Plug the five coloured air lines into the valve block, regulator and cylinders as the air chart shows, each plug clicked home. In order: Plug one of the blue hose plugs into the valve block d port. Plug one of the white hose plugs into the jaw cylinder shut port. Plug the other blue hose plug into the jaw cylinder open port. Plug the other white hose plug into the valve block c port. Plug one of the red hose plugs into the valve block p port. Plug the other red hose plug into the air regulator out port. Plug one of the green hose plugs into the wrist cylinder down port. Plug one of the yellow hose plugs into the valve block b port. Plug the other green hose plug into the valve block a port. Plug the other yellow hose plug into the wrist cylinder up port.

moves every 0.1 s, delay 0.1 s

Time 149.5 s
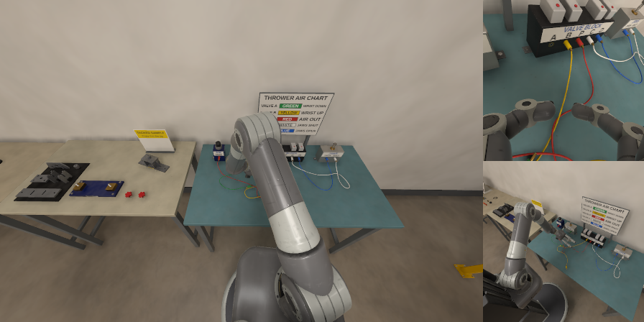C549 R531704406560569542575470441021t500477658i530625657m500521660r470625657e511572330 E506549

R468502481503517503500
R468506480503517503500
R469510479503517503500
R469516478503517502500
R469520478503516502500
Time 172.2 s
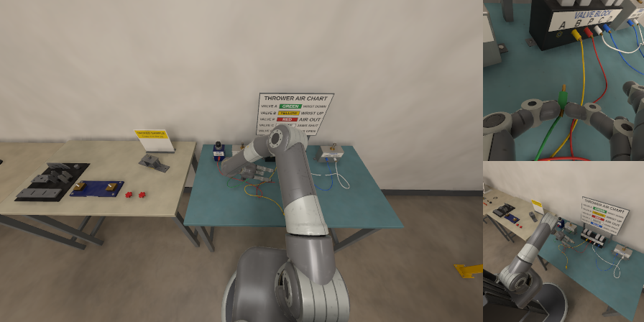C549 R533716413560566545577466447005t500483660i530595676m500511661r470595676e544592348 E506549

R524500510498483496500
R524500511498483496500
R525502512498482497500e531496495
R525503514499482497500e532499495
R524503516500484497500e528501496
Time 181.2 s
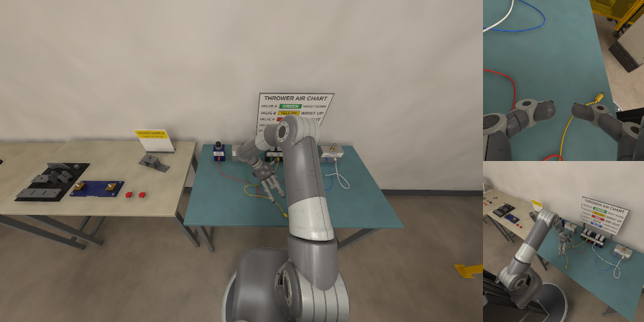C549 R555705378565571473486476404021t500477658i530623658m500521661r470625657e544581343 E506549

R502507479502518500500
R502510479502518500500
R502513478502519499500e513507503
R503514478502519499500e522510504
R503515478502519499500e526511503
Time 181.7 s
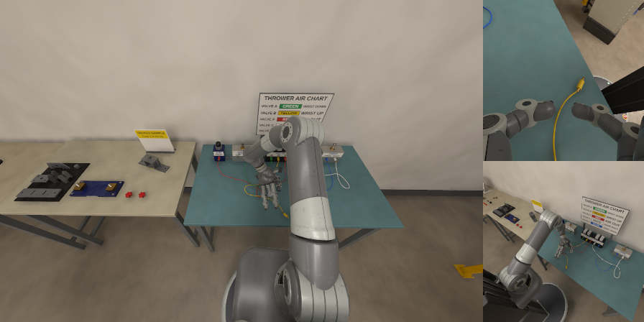C549 R556711366553572455452482414021t500477658i530623658m500521661r470625657e550584344 E506549

R502514479502518499500e528511502
R502512481502516500500e528510501
R502511484502514500500e525508500
R502508488501510500500e517506500
R501505492500506500500e510503499
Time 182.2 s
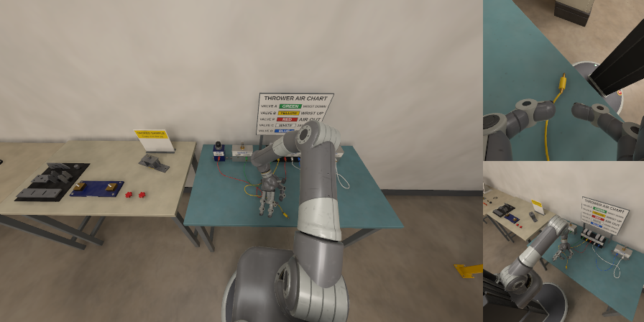C549 R557718356540573445430485430021t500477658i530623658m500521661r470625657e563589345 E506549

R500502496500503500500e506502499
hold
hold
R502503498500501500500
R505508495e511506500
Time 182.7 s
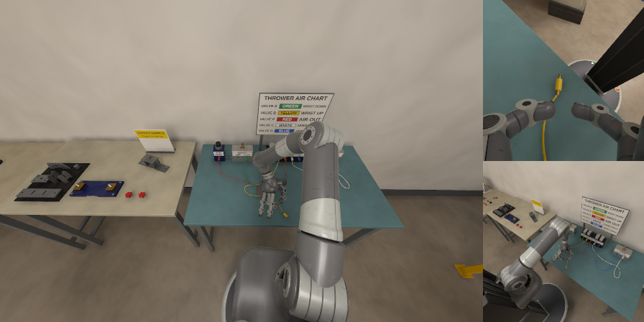C549 R557719355538573443427486433021t500477658i530623658m500521661r470625657e565589344 E506549

R509513491500501500500e520512500
R512517488500502501500
R512519487500503501500
R511518488
R509514491500501500500
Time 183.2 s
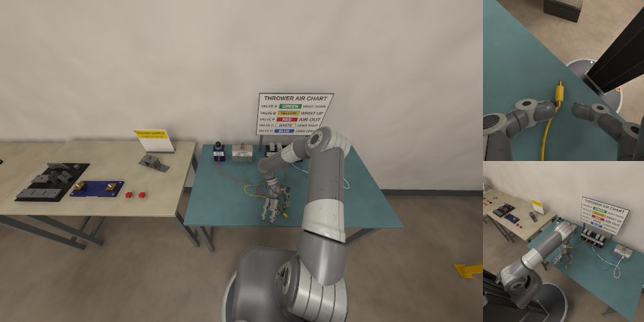C549 R563728348535573442425485435021t500477658i530623658m500521661r470625657e573596345 E506549

R506510494
R503507496
R501504498
hold
R501500500
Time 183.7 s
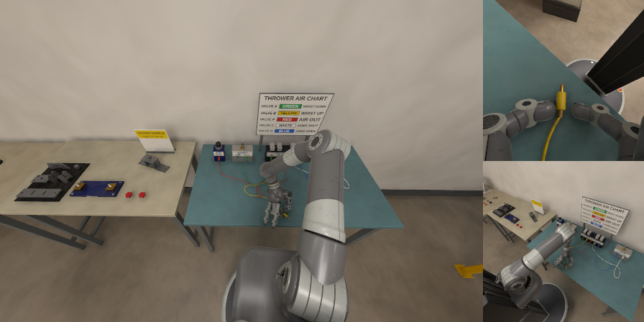C549 R565732346535573442425485436021t500477658i530623658m500521661r470625657e574598345 E506549

hold
R500500500
Rt500505500m500495500
Rt500506500m500494500
R499500501
Rt500504499m500494499
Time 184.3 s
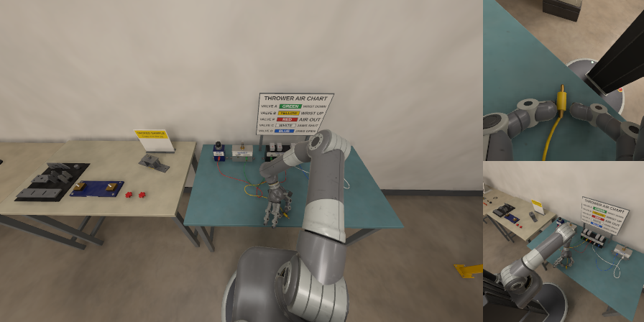C549 R565732347535573442425485436012t500481658i530623658m500517661r470625657e574598345 E506549

R500500500t500503500m500494500
Rt500503500m500495500
Rt500499499m500499499
Rt500506495i500499500m500488492r500496503
Rt500513491i500496503m500478485r500493506
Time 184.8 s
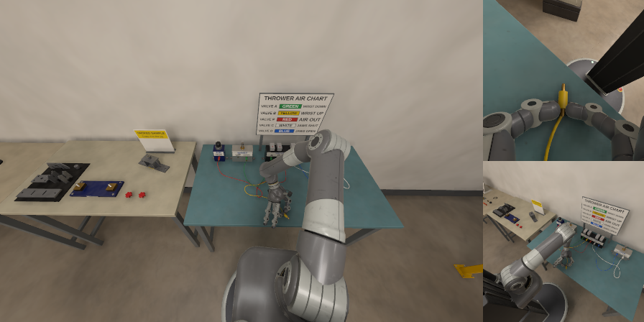C549 R565732347535573442425485436006t500483658i530623658m500513661r470625657e574598345 E506549

Rt500519487i500493506m500471478r500493506
R500500500i500493505m500471479r500492506
Rt500520487i500495504m500470479r500492506
Rt500521486i500495503r500492506
Ri500494504r500492505
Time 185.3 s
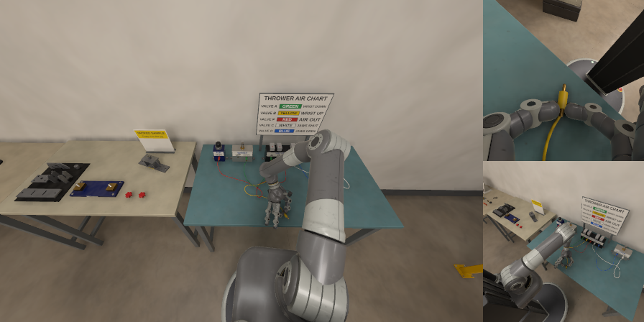C549 R565732347535573442425485436006t500483659i530612667m500512660r470614666e574598345 E506549

Rr500492505
Ri500494504r500492505
Rr500492505
hold
Ri500499500r500492505
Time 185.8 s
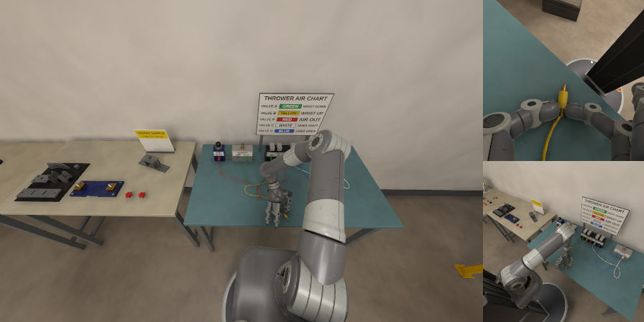C549 R564732347534573441425484436005t500483659i530604673m500512660r470609669e574598345 E506549

hold
R501497500
R501494500i500497501r500492505
R499489502501498499500i500495502r500493504e498492498
R495485505500496500500e497491498
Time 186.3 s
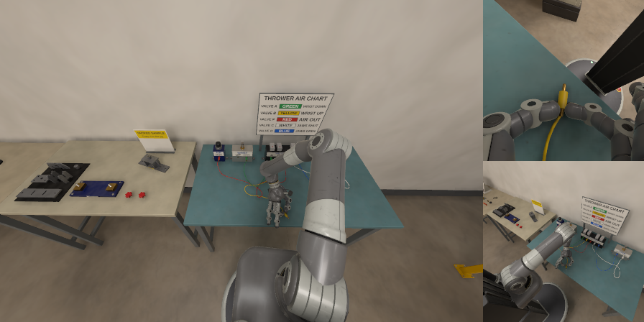C549 R564729347535574442426484435005t500483659i530600674m500512660r470602674e574595344 E506549

R491484509499492500500i500495502
R488485514499489500500i500496502r500498501
R484487518498486501500
R482489520497483501500
R481490521498482501500
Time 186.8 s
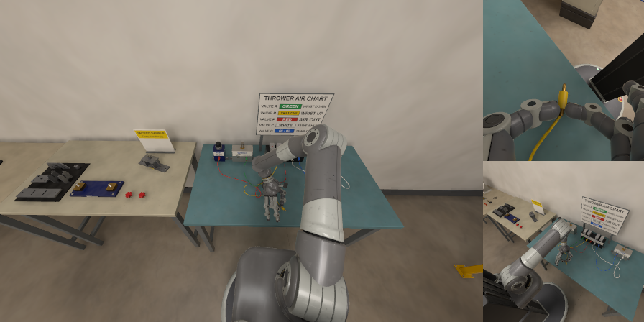C549 R557721356547573450443481420005t500483659i530595676m500512660r470599675e565592345 E506549

R481491522498482501500e482502504
R481491522498482501500e483503504
R482492522498482501500e482503504
R481494521498481500500e481504504
R481496521498481500500
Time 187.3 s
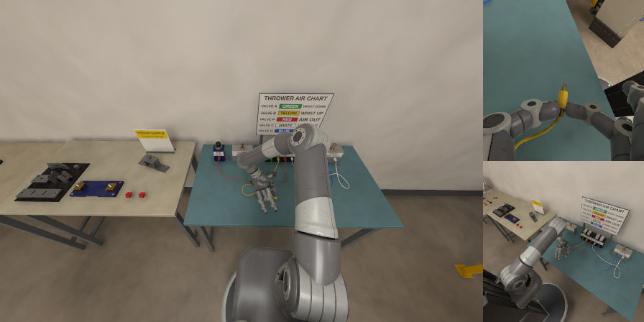C549 R547716368561572466475476406005t500483659i530595676m500512660r470599675e555594348 E506549

R481497521498482500500
R482499521498482499500
R482500521498481499500
R481500521498482499500
R482500522498482499500e488510503
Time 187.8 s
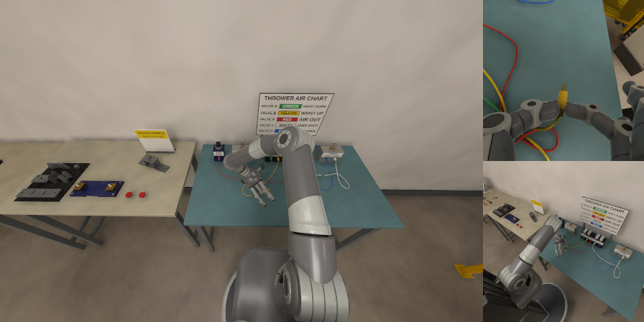C549 R537715381570570485508472405005t500483659i530595676m500512661r470599675e545597349 E506549

R482500521498481499500
R482500521498481499500
R481500521498482500500
R482500521498482500500
R483501521498482499500e496509502
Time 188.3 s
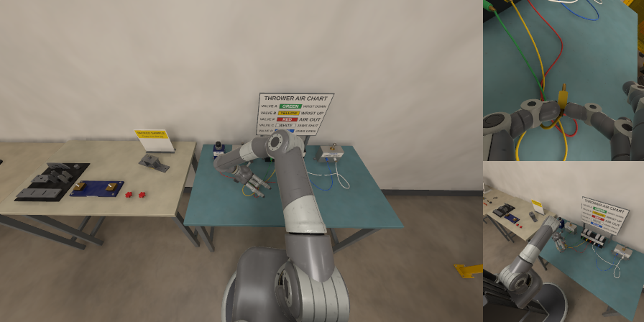C549 R526715393572569507540466415005t500483659i530595676m500512661r470599675e539602350 E506549

R483500521498481499500e499508502
R483500521499481500500e500507502
R482500521498481500500
R483500521498482500500
R483500521499482500500
